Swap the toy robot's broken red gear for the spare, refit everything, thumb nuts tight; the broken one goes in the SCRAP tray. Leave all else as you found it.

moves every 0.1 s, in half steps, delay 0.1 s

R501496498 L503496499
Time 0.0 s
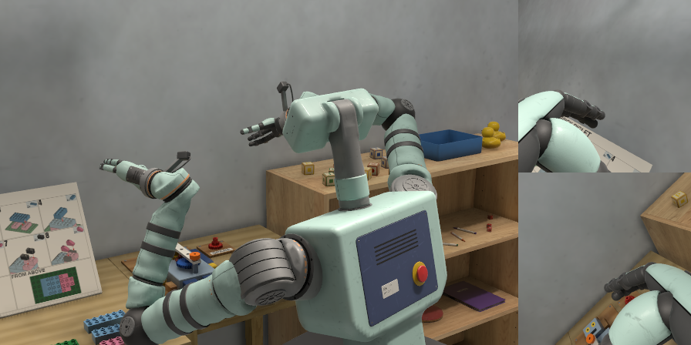C515 R493589660405530505517542589080t513490603i518589604m503590605e590580675 L424599617472526592591538517081t513510603i518411604m503411605e441663551

R503492497 L503490497e510504511
R504478495e501488498 L504478495e533504529
R507464494502500501500e502476496 L505464493502500501500e550496537
R507452494e503466493 L506452496e556482537
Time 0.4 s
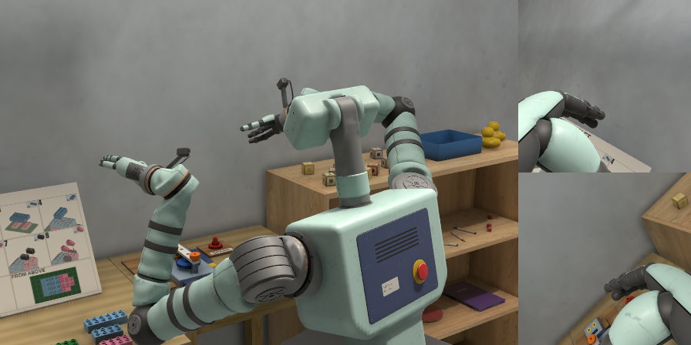C515 R493585660405530505517542589080t513490603i518589604m503590605e590577674 L424595617472525593591538517081t513510603i518411604m503411605e447662557

R504444495e504460491 L506444496e555468539
R502448496e504460491 L503446497e548464529
R501458498e505462493 L501456498e541466516
R500462500e505464493 L498462499e536466507
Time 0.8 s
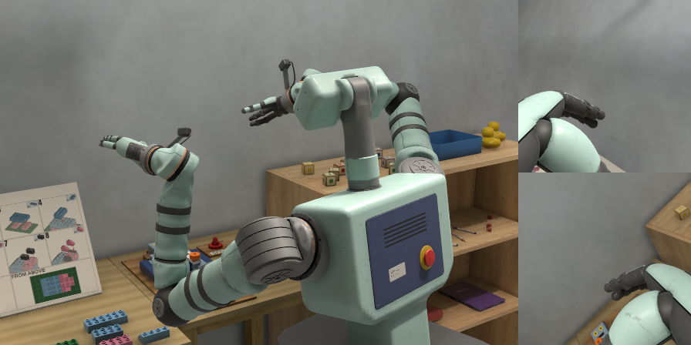C515 R494574659405530505517542589080t513490603i518589604m503590605e592568672 L425583617472525593591538517081t513510603i518411604m503411605e458654564

R500456500e503462493 L498458499e535462509
R500456500e503462493 L500458500e535462509
R501460498e502464494 L501460498e534462506
R501458498e502462494 L501458498e536460511
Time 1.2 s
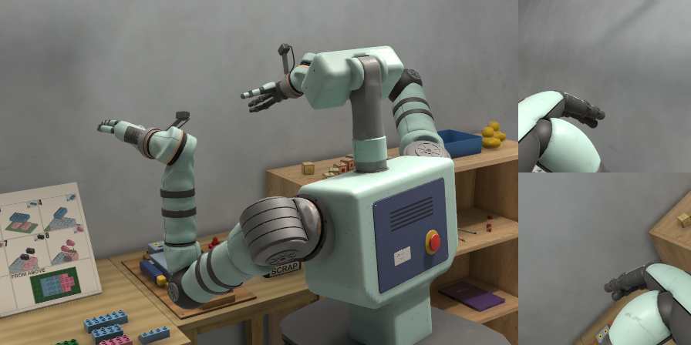C515 R494565659405530505517541589080t513490603i518589604m503590605e593559670 L425575617472525593591538517081t513510603i518411604m503411605e465645566

R498460499e502462494 L500460500e536460511
R498462499e502464494 L500462500e538460512
R500466500e502466496 L500464500e541460516
R500474500e501470498 L498474499e543466512
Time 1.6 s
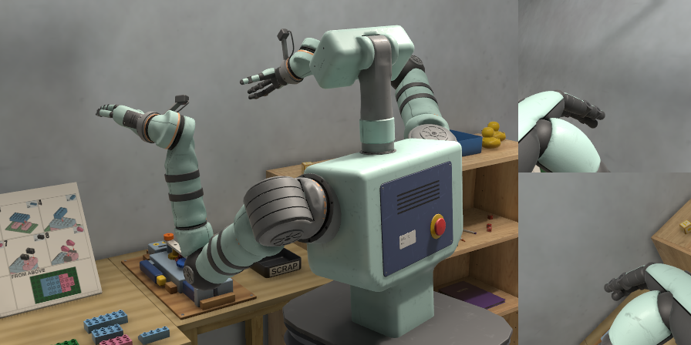C515 R493557660405530505517542589080t513490603i518589604m503590605e593550669 L424567617472525593591538517081t513510603i518411604m503411605e474636569

R500486500e499484502 Le541478516
R498496499498500499500 L501496498498500499500
hold
L498496499
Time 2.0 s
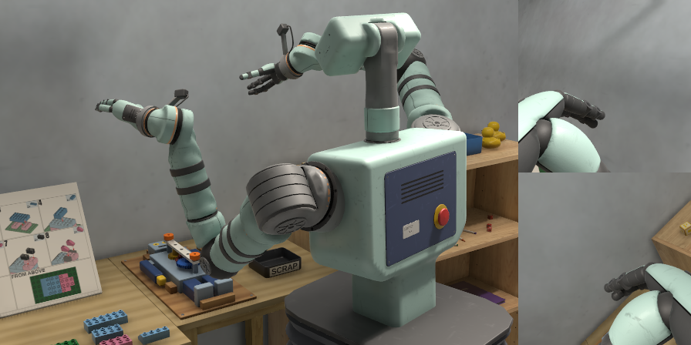C515 R493556660405530504518542589080t513490603i518589604m503590605e593548669 L424566618473526593591538516081t513510603i518411604m503411605e480633571

hold
hold
R504494495 B504500498
B515500491
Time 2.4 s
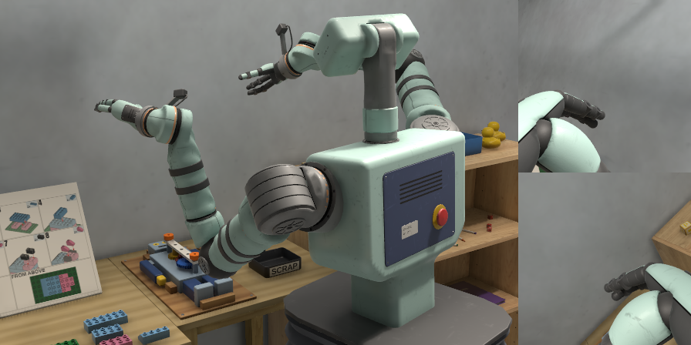C515 R493556660405530505518542589080t513490603i518589604m503590605e593548669 L424565618473526593591538516081t513510603i518411604m503411605e479633571

B529500483
B540500476
B548499471
B552499469
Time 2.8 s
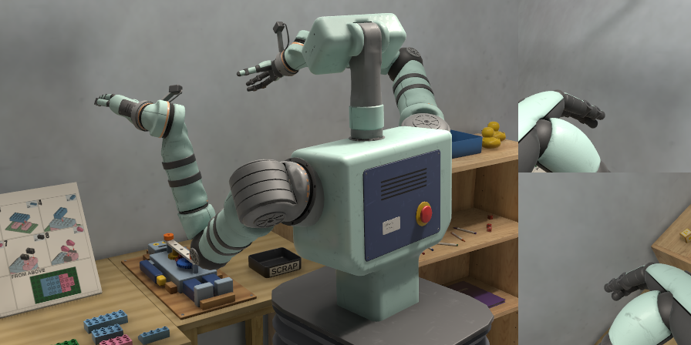C515 R489556677405530511524542587080t513490603i518589604m503590605e590549679 L418566639479526594592538510081t513510603i518411604m503411605e470633589

R502496501 B551499470
B545499473
B535499479
B522500487
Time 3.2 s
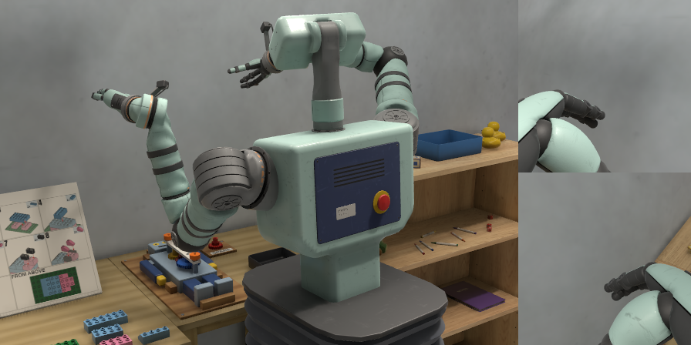C515 R486556699407531519531543585080t513490603i518589604m503590605e588548690 L411566667487527595593537502081t513510603i518411604m503411605e460633611

B509500495
R504492486502500501500
hold
hold
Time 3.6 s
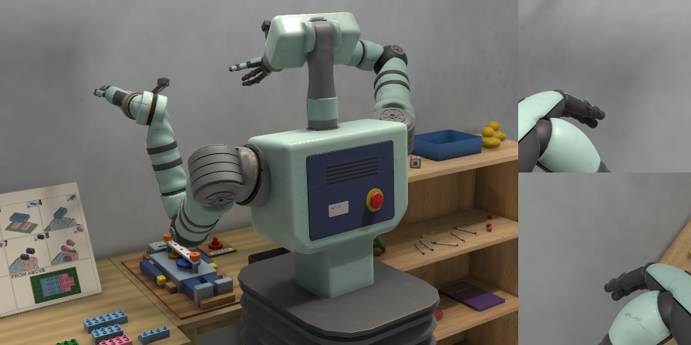C515 R487555699407530520531542585080t513490603i518589604m503590605e587548692 L412565668488526596593538502081t513510603i518411604m503411605e459633614

hold
hold
hold
hold
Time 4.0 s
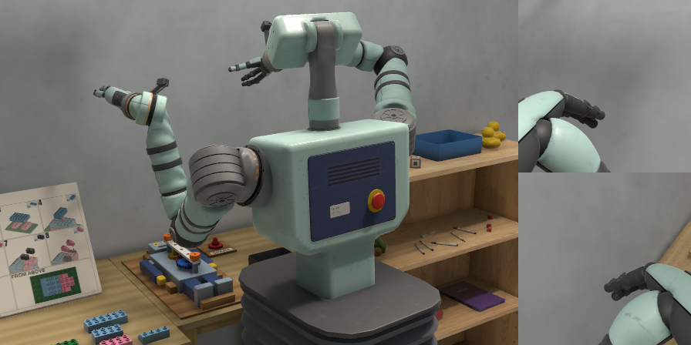C515 R486556700407530520532542585080t513490603i518589604m503590605e587548692 L411566669488526596593538502081t513510603i518411604m503411605e459633614

hold
R502496494
hold
Li501500500m501500500
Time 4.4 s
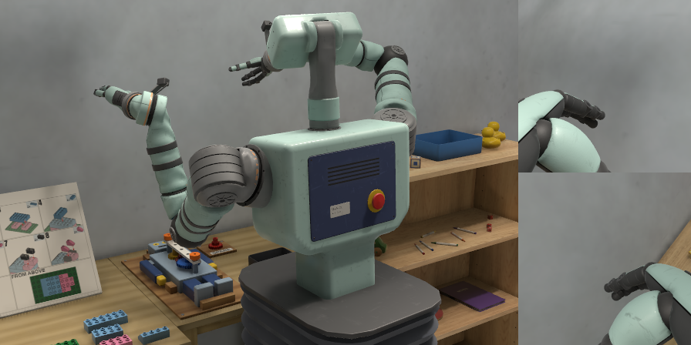C515 R487556700407530520531542585080t513490603i518589604m503590605e587548692 L412565668488526596593538502081t513510603i518411604m503411605e459633614

Li502500500
Lm502500500
hold
hold
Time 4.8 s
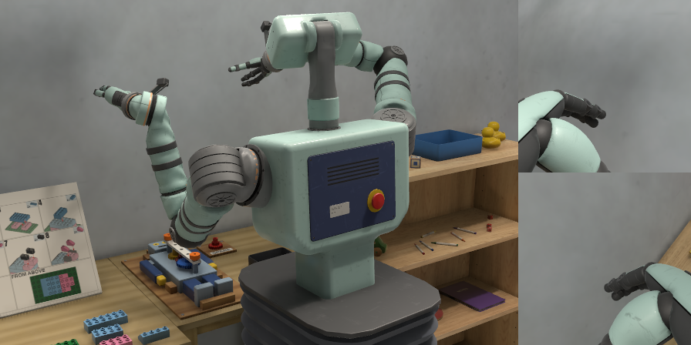C515 R486556700407530520532542585080t513490603i518589604m503590605e587548692 L412566669488526596593538502081t513510603i520411604m505411605e459633614

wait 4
Ri501500500m501500500
Ri502500500
Rm502500500
hold
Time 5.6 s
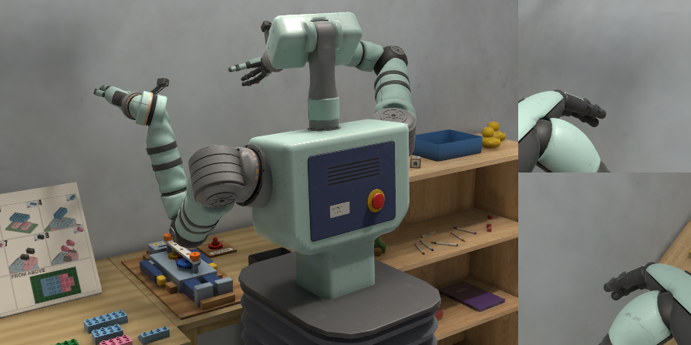C515 R486556700407530520532542585080t513490603i520589604m505590605e587548692 L412565669488526596593538502081t513510603i520411604m505411605e459633614

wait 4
R497502492497498501500
R490512483491492501500
R478524469485486500500e489506504
R470536454477480503500e487508505
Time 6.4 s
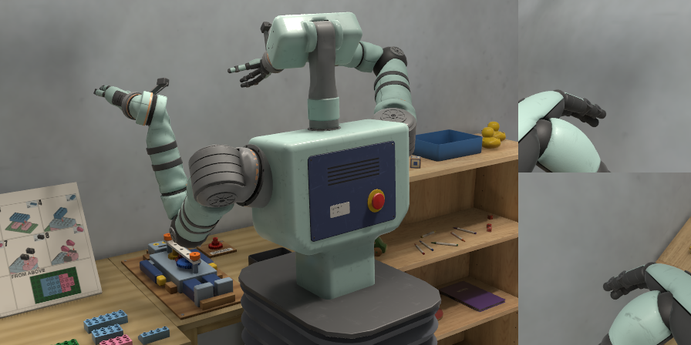C515 R485558697406530514528546584080t513490603i520589604m505590605e586549693 L412565669488526596593538502081t513510603i520411604m505411605e459633614

R464548437465476505500e483518510 L499498497
R461556418455470504500e479526513
R460560400441466505500e477530514
R464556382428468506500e472532514
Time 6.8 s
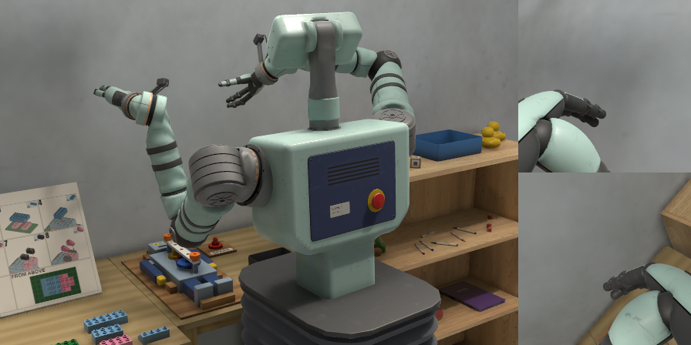C515 R476570682405527487510570571080t513490603i520589604m505590605e581554695 L412566669488526596593538502081t513510603i520411604m505411605e459633614

R471548366414470507500e472534514
R480532359401472508500e472542514
R488510360387476506500e470550513
R494488371374484500500e468560513
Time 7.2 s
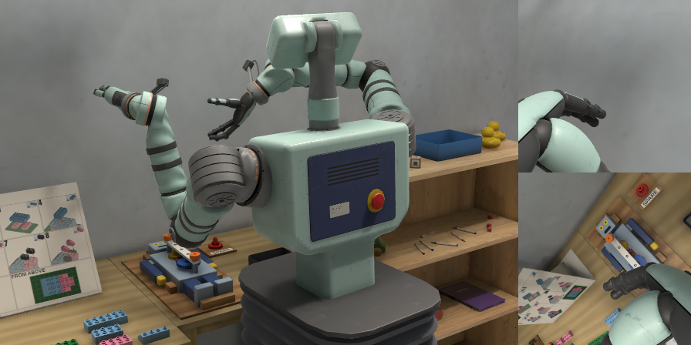C515 R469578652409500458495599511080t513490603i520589604m506590605e575562698 L412565669488526596593538502081t513510603i520411604m505411605e459633614

R496470394366492493500e468568514
R492454423360500488500e467568510
R486452457355510479500
R479462493351518471500
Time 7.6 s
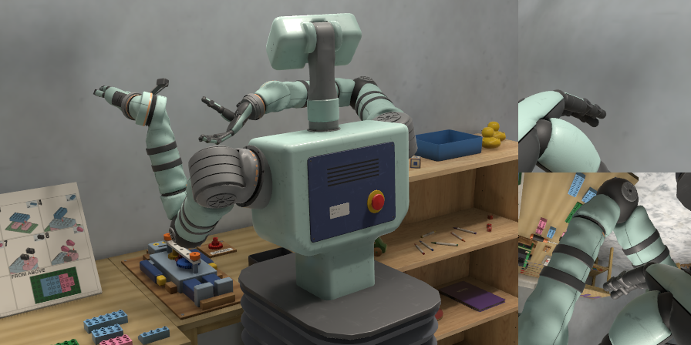C515 R467570633409466476499560420080t513490603i520589604m506590605e568574700 L411565669488526596593538502081t513510603i520411604m505411605e459633614

R473486523355522464500e470592500
R468514545361528458500
R469546556368534452500
R476578555379538448500e480578487
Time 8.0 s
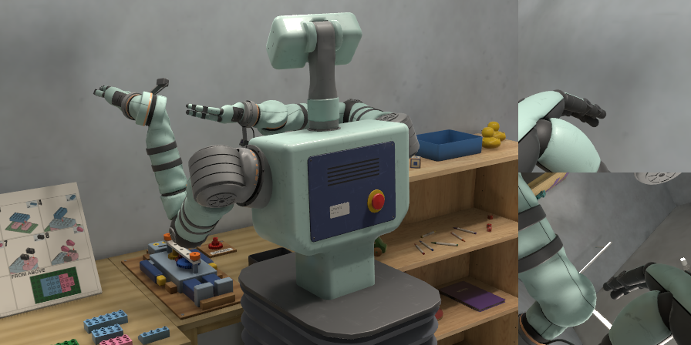C515 R460571641403493522482460410080t513490603i520589604m506590605e562591699 L412566669488526596593538502081t513510603i520411604m505411605e459633614

R487604545391538445500e483570484
R503620529405538442500e486566483
R520626515419538441500e486562481
R532622503434534441500e489556480
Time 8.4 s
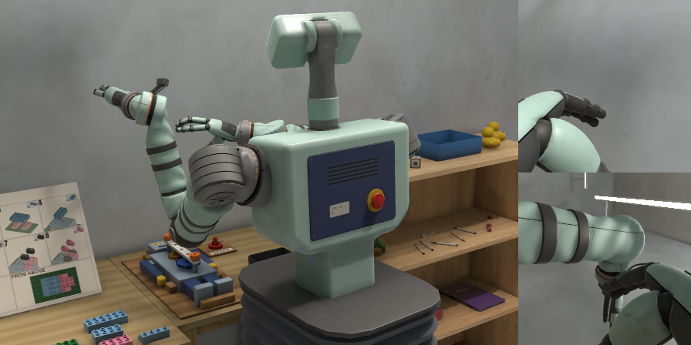C515 R459597650421554530439426471080t513490603i520589604m506590605e559606696 L412566669488526596593538502081t513510603i520411604m505411605e459633614

R541610491448530445500e491550481
R544594484459524450500
R545576480469520456500
R544560480476516464500e494532484
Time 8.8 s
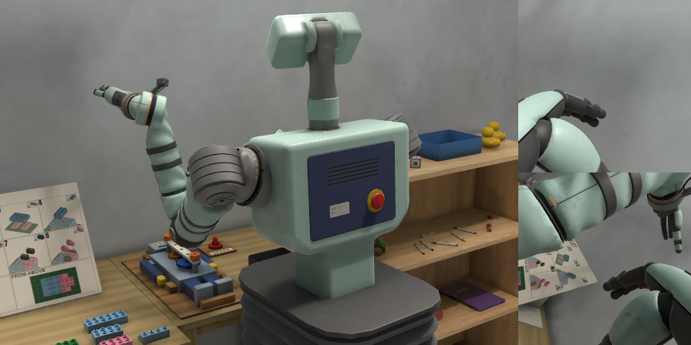C515 R469621648454587515413452511080t513490603i520589604m506590605e557615692 L411566669488526596593538502081t513510603i520411604m505411605e459633614

R536546483482510471500e496528485
R528532486488506477500e498518490
R519518491494504484500e497508492
R509506493
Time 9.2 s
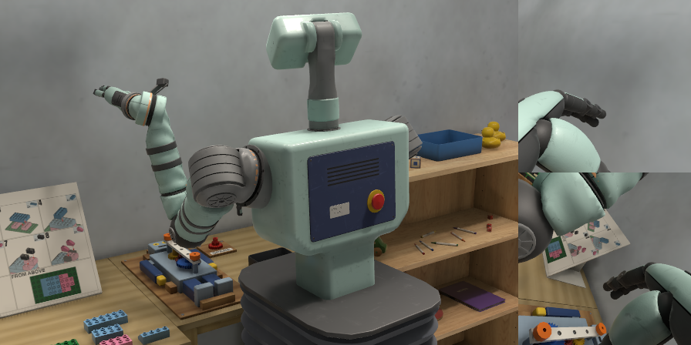C515 R477631644473596506407472522080t513490603i520589604m506590605e556620689 L411566669488526596593538502081t513510603i520411604m505411605e459633614

hold
hold
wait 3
R503496497
R503494497
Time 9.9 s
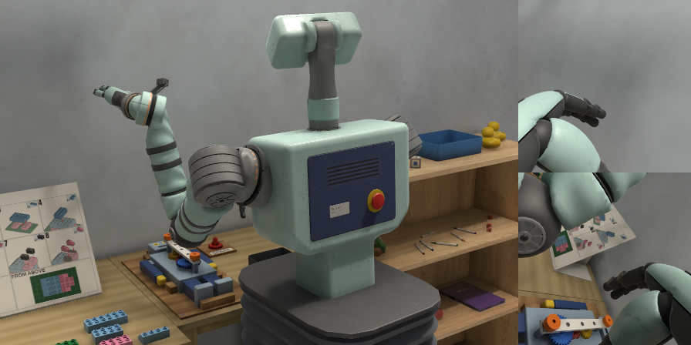C515 R477632644475597506406474523080t513490603i520589604m506590605e556620689 L411566669488526596593538502081t513510603i520411604m505411605e459633614

hold
hold
hold
R493514497t500504501i500492501m500495500 L504510500498506506500t500496501i500508501m500505500e479514478
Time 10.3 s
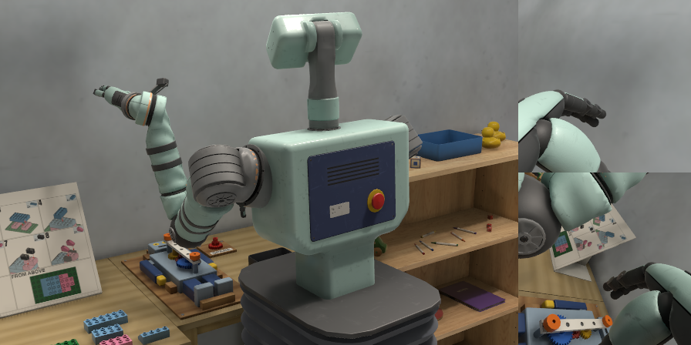C515 R478631644475597506406474523080t513490603i520589604m506590605e556620689 L411566669488526596593538502081t513510603i520411604m505411605e459633614

R483532493t500510501i500487501m500489500 L506526501493514510500t500490501i500513501m500511500e457530453
R473548491t500511501i500486501m500488500 L506538501489522515500t500489501i500514501m500512500e439534430
R470556489t500513500i500489500m500488500 L504542500488528519500t500487500i500511500m500512500e423532410
R475548492t500511500i500490500m500488500 L506544501487530520500t500489500i500510500m500512500e425522405
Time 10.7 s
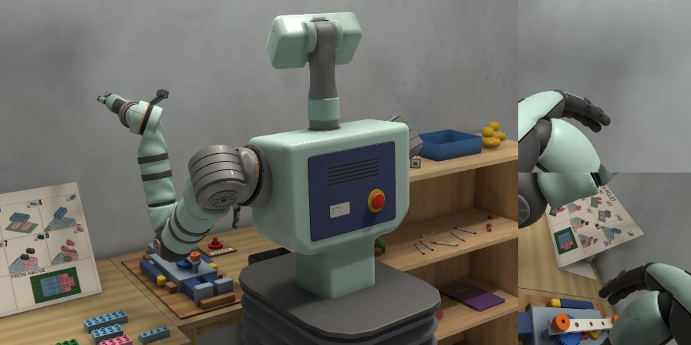C515 R472642643475597506406474523062t513501605i520574606m505577605e556626685 L413574670498532595587547486062t513499605i520426606m505423605e446640600

R483532493t500511500i500496500m500489500 L508544501487532520500t500489500i500504500m500511500e442516416
R494514498t500506500i500496500m500495500 L510542502487532520500t500494500i500504500m500505500e456508429
Rt500504500m500497500 L510540502487530520500t500496500m500503500
Rt500508499i500494499m500496499 L509536504487530520500t500492499i500505499m500504499
